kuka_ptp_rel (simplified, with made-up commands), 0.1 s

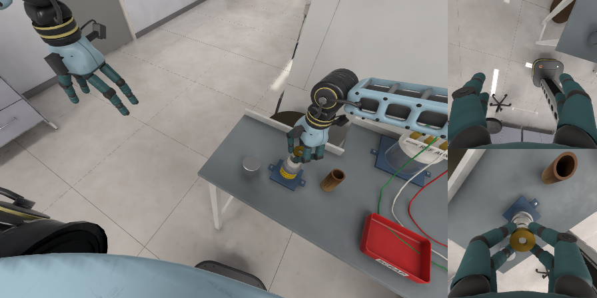R joints 100 27 -112 90 -81 73 28, 494 -94 143, 0 -1 -100, -84 -54 1, 17, tips 19 -16 130, 19 17 130, -19 16 130, -19 -15 130. L joints 7 115 3 114 -63 88 -67, 378 390 316, 0 0 -100, 0 -100 0, 112, tips 19 66 131, 19 -66 131, -19 -66 131, -19 66 131. Torso joints 787. Base. Camera 123 24 616, 55 17 -82, 29 -96 0

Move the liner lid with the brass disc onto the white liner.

R: PTP_REL {A1 0.01, A2 0.04, A3 -0.04, A4 0.21, A5 -0.18, A6 -0.16, A7 0.15}
R: GRIP(2.0)
L: PTP_REL {A1 0.10, A2 -0.04, A3 -0.08, A4 0.01, A5 -0.02, A6 0.02, A7 -0.02}
